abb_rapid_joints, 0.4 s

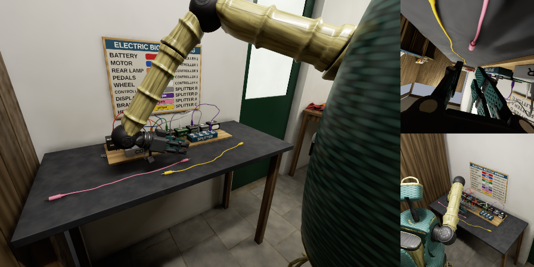R joints 113 -6 27 90 -56 -100 -5, 652 -125 77, -34 -86 -37, 93 -37 2, 30. Torso joints 659. Base. Camera 194 379 408, 54 -75 -37, -80 -59 3
MoveAbsJ [112.6,-6.3,27.1,90.4,-56.0,-100.1,-5.0], vmax, fine, tool0;
g_MoveTo 29.6;
Set_torso [659.3];
Set_base [0.0,0.0,0.0];

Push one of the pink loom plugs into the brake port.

MoveAbsJ [110.3,-7.5,26.2,89.0,-56.9,-100.0,-6.0], vmax, fine, tool0;
